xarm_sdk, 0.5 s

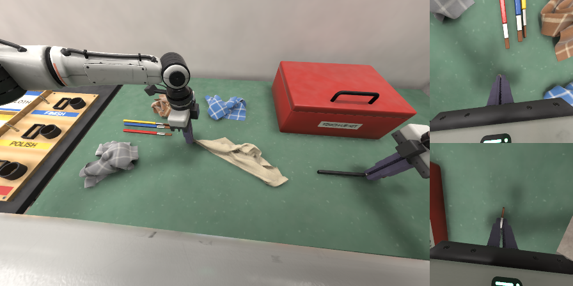R 387 -467 825, 0 4 -100, -100 1 0, 7. L 465 133 827, 0 0 -100, 100 -1 0, 2. Base. Head 6 54. Camera 142 7 1269, 58 6 -81, 10 -99 0
right.set_servo_cartesian([386.7, -466.9, 825.4, -179.9, 2.1, -90.7])
right.set_gripper_position(46)
left.set_servo_cartesian([464.8, 133.1, 826.8, 179.9, -0.1, 89.2])
left.set_gripper_position(14)
base.move(0.0, 0.0, 0.0)
head.move(5.8, 54.4)

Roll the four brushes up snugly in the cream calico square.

right.set_servo_cartesian([386.7, -466.4, 822.2, -179.9, 1.9, -90.7])
right.set_gripper_position(311)
left.set_servo_cartesian([464.9, 133.1, 826.7, 179.9, -0.1, 89.2])
left.set_gripper_position(0)
